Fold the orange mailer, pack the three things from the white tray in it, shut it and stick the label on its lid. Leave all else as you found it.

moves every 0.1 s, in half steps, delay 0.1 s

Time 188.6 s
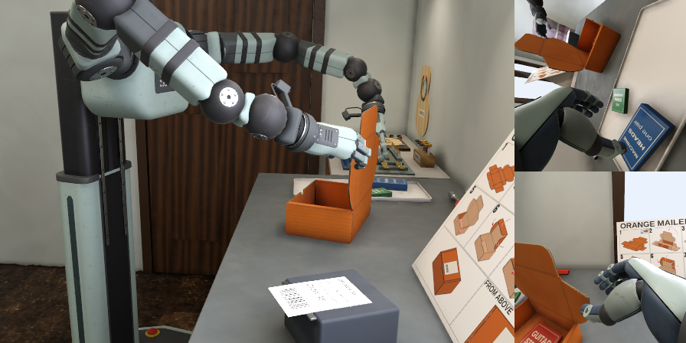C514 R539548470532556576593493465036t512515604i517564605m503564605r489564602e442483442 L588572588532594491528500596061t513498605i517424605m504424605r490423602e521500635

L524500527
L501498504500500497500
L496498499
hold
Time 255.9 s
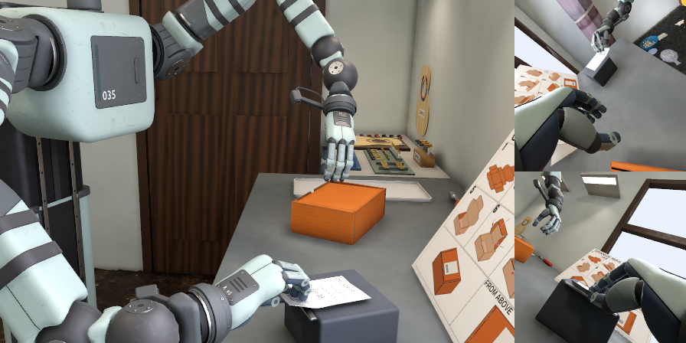C514 R506575393555558560562424518000t512536603i517542606m503549604r489553601e416526374 L533556478486599500494499600035t513484604i517437605m504436605r489436602e504458534

R482456495t503509497i500490496m500498500
R482448495m500498499
R480444497
R480436497
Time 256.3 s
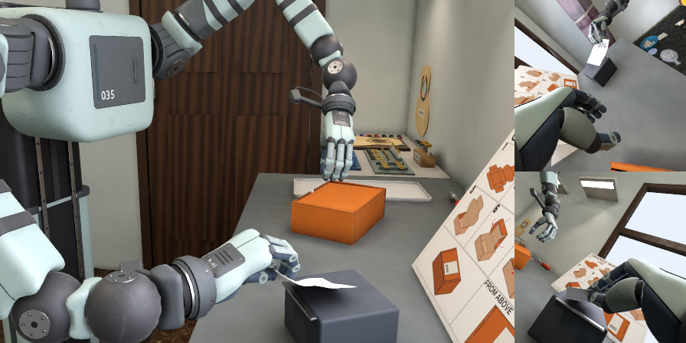C514 R502566391555558560562424518000t512535603i519541605m503549604r489552601e412519371 L533556478486599500494499600035t513484604i517437605m504436605r489436602e504459534

R477434497
R477434497
R482446498
R490472501
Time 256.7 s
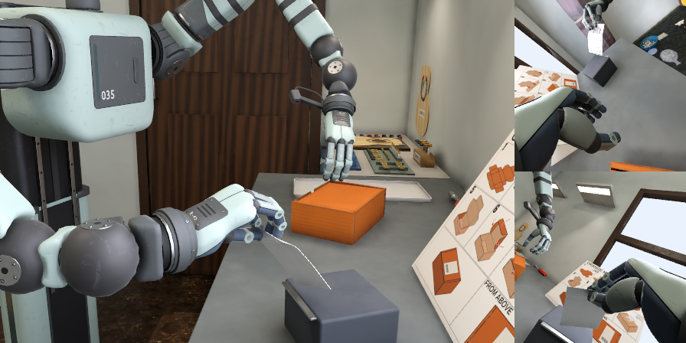C514 R498552390555558560562423518000t513535603i519541605m503549604r489552601e403509368 L533556478486599500494499600035t513484604i517437605m504436605r489436602e504459534

hold
hold
hold
hold
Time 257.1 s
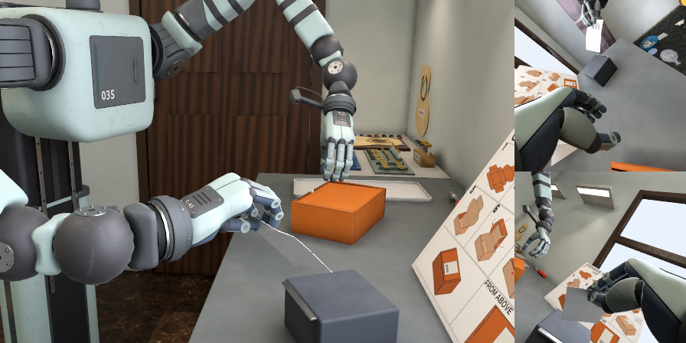C514 R497551390555558560562424518000t513535603i519541605m503549604r489552601e401507368 L533556478486599500494499600035t513484604i517437605m504436605r489436602e504459534

hold
R500496503
hold
R501498501
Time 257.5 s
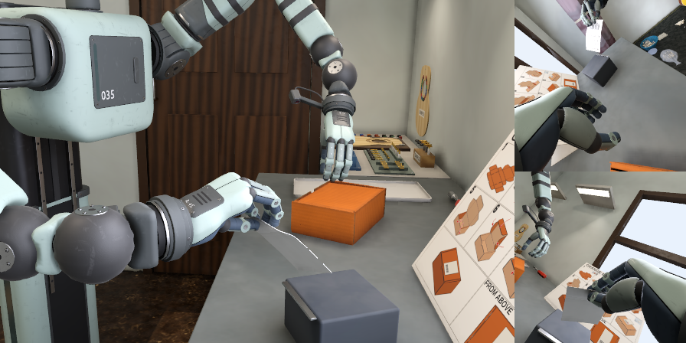C514 R498551390555558560562423518000t513535603i519541605m503549604r489552601e401507368 L533556478486599500494499600035t513484604i517437605m504436605r489436602e504459534

Rt504510496m500497498
hold
R499498504
B497505497
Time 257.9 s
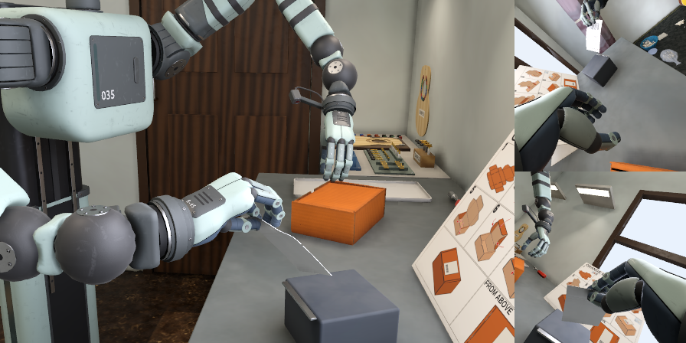C514 R498551390555558560562424518000t513535603i520542605m503548603r489552601e401507368 L533556478486599500494499600035t513484604i517437605m504436605r489436602e504459534

B492513491
B485523484
B479532478
B474541473
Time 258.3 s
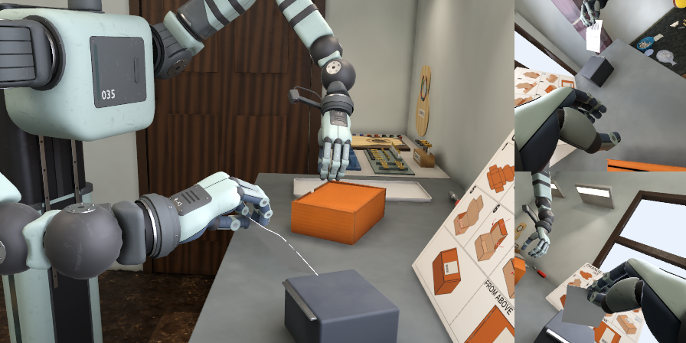C514 R492551397557558558563423515000t513535603i520542605m503548603r489552601e394507379 L531556483486599501498499600035t513484604i517437605m504436605r489436602e504458541

B471547469
B469552465
B468554464
B466555463
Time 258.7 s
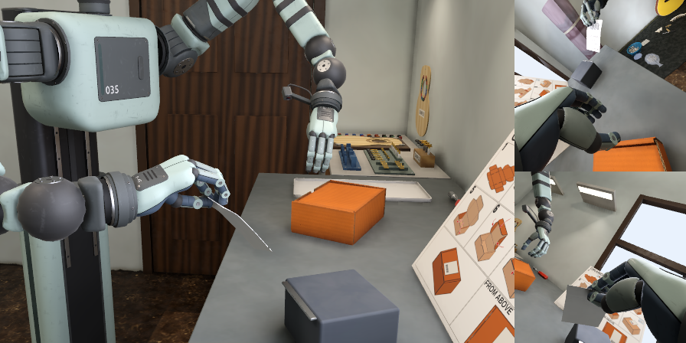C514 R479551415563558551564424509000t513535603i520542605m503548603r489552601e380507407 L526556497486599502509499600035t513484604i517437605m504436605r489436602e506459556

B467553464
B469550466
Ri497490495 B473544470
B476538474
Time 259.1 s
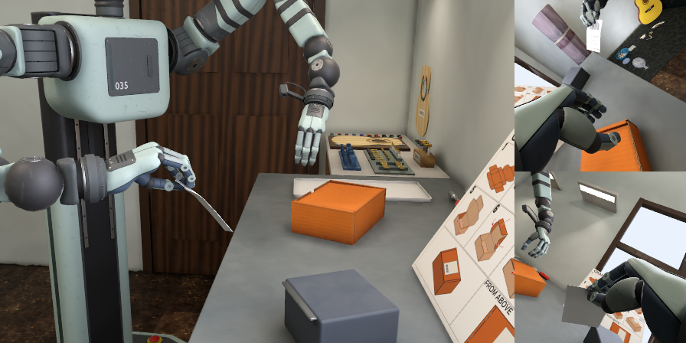C514 R468550432567558545564423503000t513535603i519542605m503548603r489552601e371507430 L523556509486599503518500598035t513484604i517437605m504436605r489436602e509459568

B481530480
B487521486
B493511492
hold
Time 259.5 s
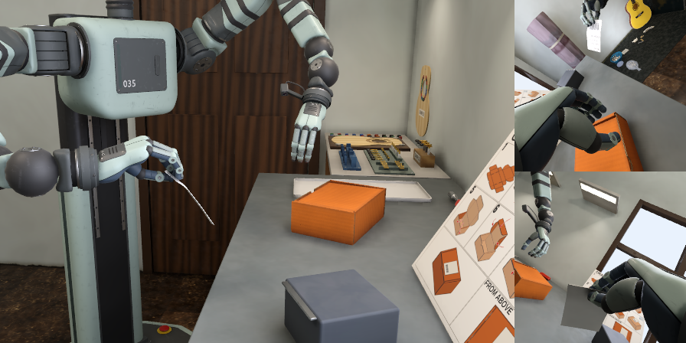C514 R464550443570559541565424499000t513535603i518542605m503548603r489552601e365507449 L523556517486599504524500597035t513484604i517437605m504436605r489436602e512459577

hold
hold
Rt504509497i499490496
hold
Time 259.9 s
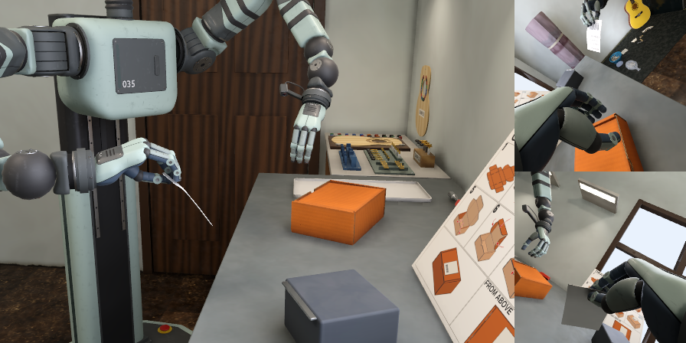C514 R463551442570558541564424499000t513535603i518542605m503548603r489552601e364507450 L522556516486599504524499597035t513484604i517437605m504436605r489436602e512459578

hold
hold
hold
R533498532504510499500 L542502506496496499500t500499500i500501500m500501500r500502500
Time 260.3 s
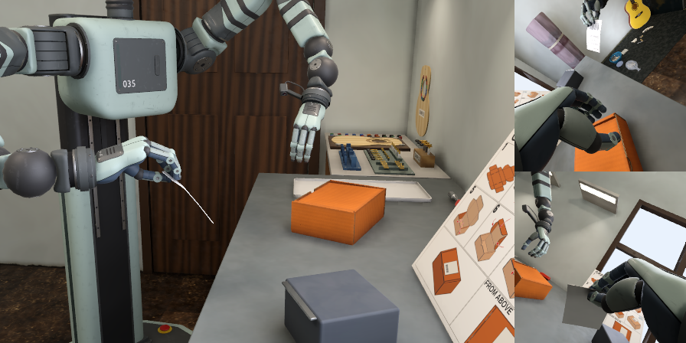C514 R463551443570558541564424499000t513535603i518542605m503548603r489552601e364507450 L523556516486599504524499597035t513484604i517437605m504436605r489436602e512459578

R565496562510518496500 L586506514492490497500t500496500i500504500m500505500r500505500
R579496576510520496500 L604510519489488497500
R581498575510522496500 L604508519489488497500t500496500i500504500m500505500r500505500
R578498572510522496500 L602506516489488497500t500496500i500504500m500505500r500505500
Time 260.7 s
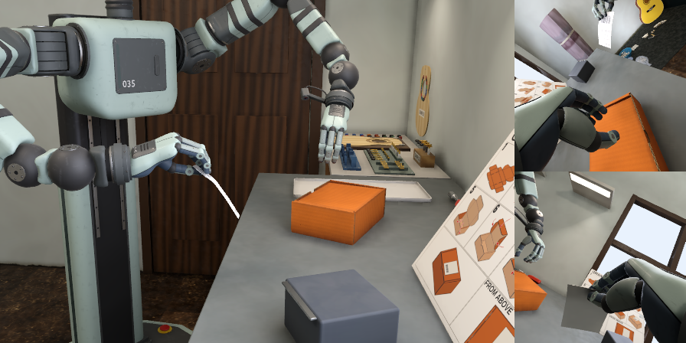C514 R477550455576554536562423486000t513535603i518542605m503548603r489552601e369507449 L540558518488599497517505598028t513481604i517440605m504441605r489440602e517465582

R574498571510522496500 L599506513490488496500i500504500m500505500r500505500
R574498571510522496500e575536500 L597508514490488496500t499497500i500504500m500505500r500505500
R577496571510522493500 L590506513489490497500t499497500i500504500m500505500r500505500
R577496571509522494500 L556504509493494498500t500496500i500504500m500505500r500505500
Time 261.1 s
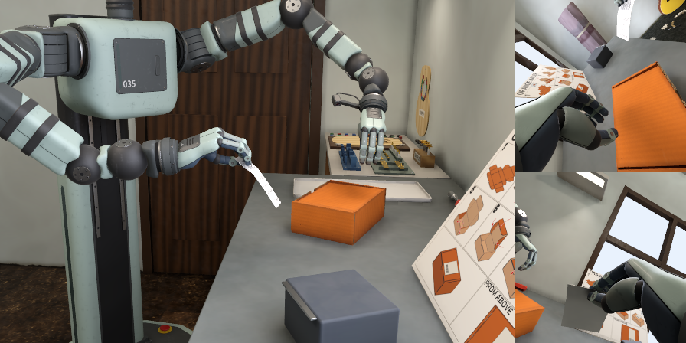C514 R494550470583549527556423470000t513535603i518542605m503548603r489552601e383513448 L563559521491599489508512599020t513478604i517445605m504446605r489446602e525477587

R575496572510522496500 Lt500496500i500504500m500505500r500505500
R574496571511524495500 Lt500496500i500504500m500505500r500505500
R574496571511524495500 Lt500496500i500504500m500505500r500505500
R577496571510522496500i499489495m501497499e599558563 Lt500496500i500504500m500505500r500505500
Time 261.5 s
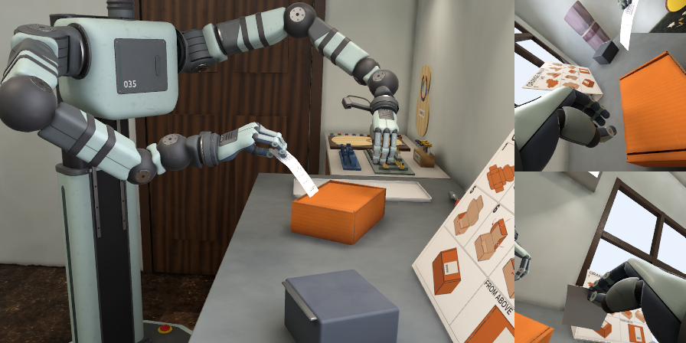C514 R512550485588545516547424455000t513535603i518542605m503548603r489552601e404523453 L568560522492599486507514599010t513473604i517449605m504452605r489452602e527483588

R575498569510522496500i499489496 Lt500496500i500505500m500505500r500505500
R574498571510522496500i498489495 Lt500496500i500505500
R575496572509522494500t503510496i496488495 Lt500496500i500505500
R575494572509522494500t503512495i496487494r500499500 Lt500496500i500505500
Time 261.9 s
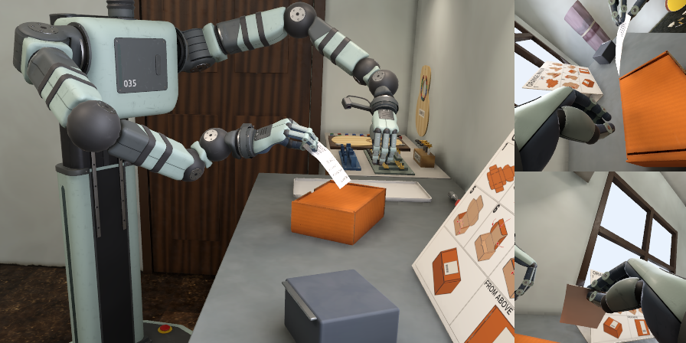C514 R529549500591542504536427442000t514535604i520541605m504548603r489552601e426534469 L568560522492599486507514599000t513469604i517455605m504458605r489458602e527482588

R568494568510520496500t503510496i497489495 Lt500496500i500503500
R540494542507512496500t505512495 Lt500498500
Rt506515494m500498499r500499500 Lt500493498i500505498m500502499
Rt506510497i502492497m500499500 Lt501486494i499510496m500504498
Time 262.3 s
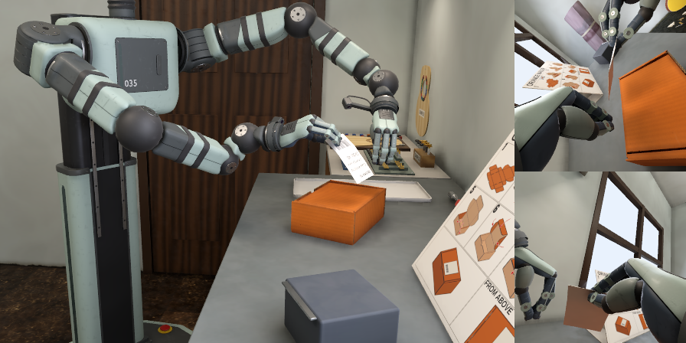C514 R542549511592539496527429435000t512535603i515542605m504547603r489552601e440539490 L568560522492599486507514599000t513466605i518457606m504458605r489458602e527482588

R494498497i502491497 Lt502485494m500504498
Lt501495499i500504499m500501500
Rt504509497i499489496 Lt501498500i500503499
L497498503t501498499i500503499
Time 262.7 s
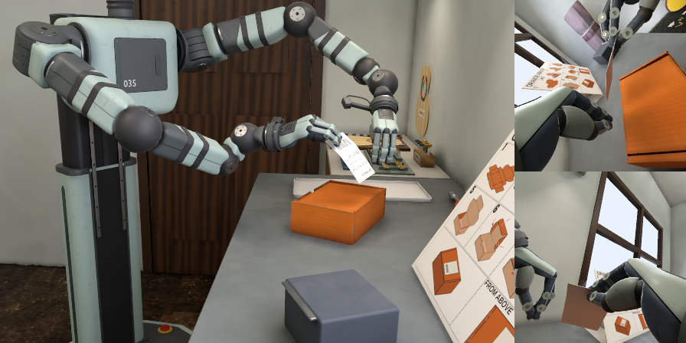C514 R541549511592539496527429434000t514535604i518542606m504547603r489551601e441539490 L568560522492599486507514599000t512464604i518458606m503459605r489458602e527482588

L497496503i500502499
L496496501
Li500503499
hold
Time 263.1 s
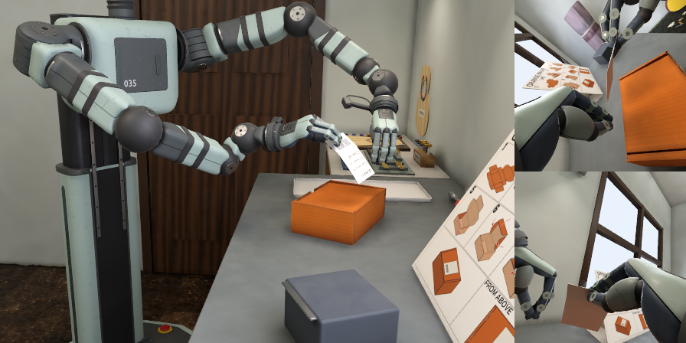C514 R541549511592539496527429435000t513535604i517542605m504547603r489551601e441539490 L568560522492599486507514599000t512465604i518457605m504459605r489458602e527482588

hold
R497508500497496503500e493508496 L479498478
R499516499496492504500 L464498457501500499500
R496520496496490504500 L457498444
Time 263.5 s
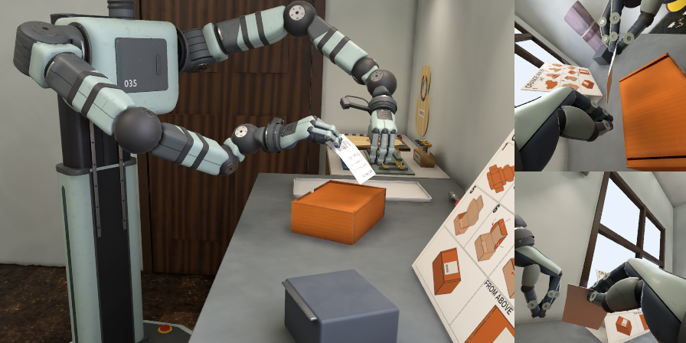C514 R542550511591540497529429436000t513535604i517542605m504547603r489551601e440540490 L565560519492599486507514599000t512465604i518458606m504459605r489458602e526482587

R497520497496490504500 L459498446
R499524499497490506500 L460500450
R497528500497490506500 L464502457
R493534504497492503500 L475508471t501496499i499503499
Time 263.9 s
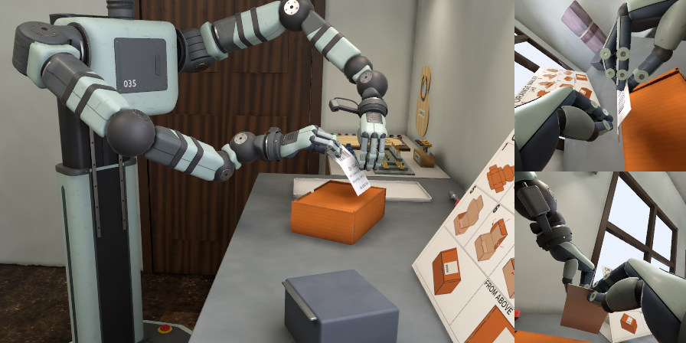C514 R542556511590544503537429440000t513535604i517542605m504547603r489551601e438540486 L557560507492599487507514599000t512465604i518458606m504459605r489458602e524479580

R489540505 L483514486
R484538510 L493516496
R480532511 L496518501
R480528511 L496518501
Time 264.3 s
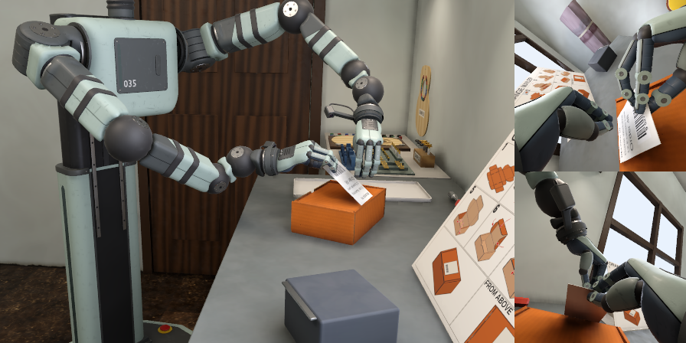C514 R539564512589544505539428442000t513535604i517542605m504547603r489551601e436543487 L555564504492599487507514599000t512465604i518458606m504459605r489458602e523480577

R483528508499500501500 L494518500
R484528507501500504500e491518508 L493518501
R489524505503500506500e491516506 L493516504
R493514504503500503500 L494508503
